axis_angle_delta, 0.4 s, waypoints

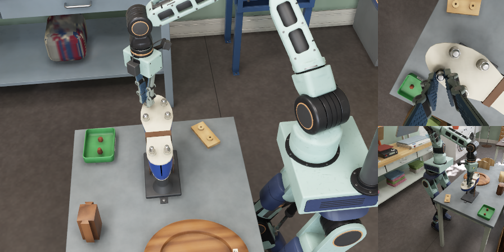R 480 -237 223, 1 0 -100, -72 69 0, 15. Base. Camera 447 863 1267, -6 -68 -73, -99 10 -2

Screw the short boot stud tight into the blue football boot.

position: -0.2 -0.2 0.1; rotation: 0.00 0.00 -1.00 51.7; gripper: 1.0
base: 0.0 0.0 0.0
